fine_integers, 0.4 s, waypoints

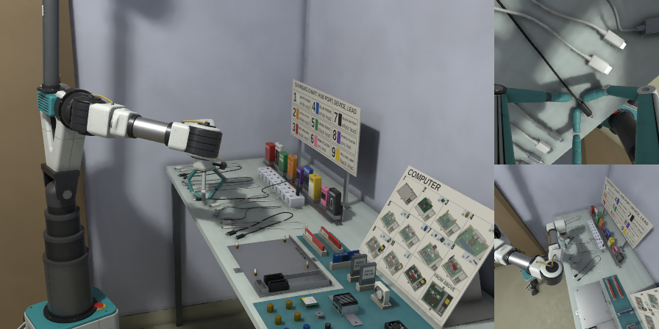R 467 -215 -21, 0 0 -100, -99 12 0, 23, tips 0 -18 167, 15 9 167, -15 9 168. Base. Camera -619 -1906 796, 57 76 -31, 80 -60 1
46690,-21528,-2063,-20863,23432,23,2277,0,-1783,16715,1532,906,16746,-1541,877,16752,0,0,0

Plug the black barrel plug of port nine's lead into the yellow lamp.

46676,-21549,-2194,-20871,23436,41,1275,0,-1290,16714,1132,606,16746,-1141,677,16752,1,2,0
